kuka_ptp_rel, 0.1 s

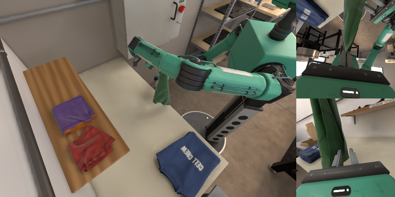R joints 20 16 -36 83 111 -50 -87, 576 38 957, 15 99 -4, 99 -15 0, 25. L joints 105 18 -116 69 150 -108 51, 562 100 1206, -76 -8 -65, 9 -100 1, 2. Torso joints 777. Base. Camera 553 746 1776, 7 -58 -81, -98 -20 5

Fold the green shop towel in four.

R: PTP_REL {A1 0.52, A2 -0.32, A3 -0.72, A4 -0.54, A5 0.25, A6 0.55, A7 -0.20}
L: GRIP(0.0)
